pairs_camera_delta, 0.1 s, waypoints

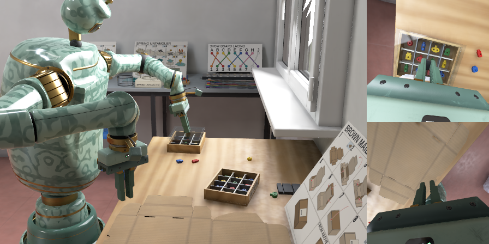R -140 173 973, 1 96 29, -76 19 -62, 12. L 15 29 1640, 27 93 24, -17 29 -94, 11. Base. Camera 574, -1 -96 -29

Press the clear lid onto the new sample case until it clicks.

R: position x=+0 y=+0 z=-1 rotation rx=-0.6 ry=-0.1 rz=-0.5 | L: position x=-1 y=+0 z=-1 rotation rx=+0.1 ry=-0.1 rz=+0.1 grip=-11 | base forward=+0 left=+0 turn_left=+0.0
